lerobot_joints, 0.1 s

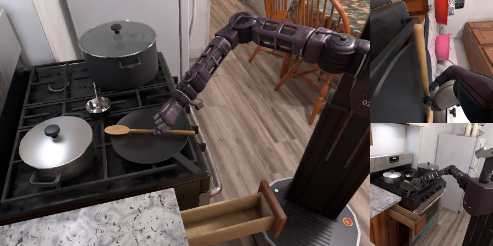R joints 80 100 -104 93 26 -5 14, 431 -587 976, 43 -59 -68, 88 44 17, 1, tips 14 29 104, 14 48 106, 6 38 53, -9 36 47, -18 35 43. Torso joints 689. Camera 941 -168 1640, -62 -37 -70, -51 86 -1
{"j1.pos": 79.7, "j2.pos": 100.5, "j3.pos": -103.8, "j4.pos": 93.0, "j5.pos": 26.0, "j6.pos": -5.5, "j7.pos": 14.3, "grip.pos": 1, "thumb_x.pos": 13.5, "thumb_y.pos": 29.3, "thumb_z.pos": 104.4, "index_x.pos": 14.4, "index_y.pos": 47.9, "index_z.pos": 105.5, "middle_x.pos": 5.6, "middle_y.pos": 37.6, "middle_z.pos": 52.5, "ring_x.pos": -8.5, "ring_y.pos": 36.2, "ring_z.pos": 47.0, "little_x.pos": -18.4, "little_y.pos": 35.2, "little_z.pos": 42.7, "t1.pos": 688.6}

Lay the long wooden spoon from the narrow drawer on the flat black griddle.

{"j1.pos": 79.9, "j2.pos": 100.5, "j3.pos": -104.1, "j4.pos": 93.0, "j5.pos": 25.8, "j6.pos": -5.4, "j7.pos": 14.4, "grip.pos": 0, "thumb_x.pos": 15.4, "thumb_y.pos": 43.5, "thumb_z.pos": 100.1, "index_x.pos": 16.0, "index_y.pos": 34.3, "index_z.pos": 100.2, "middle_x.pos": 5.6, "middle_y.pos": 37.7, "middle_z.pos": 52.5, "ring_x.pos": -9.0, "ring_y.pos": 35.8, "ring_z.pos": 46.5, "little_x.pos": -18.1, "little_y.pos": 35.2, "little_z.pos": 42.7, "t1.pos": 688.6}
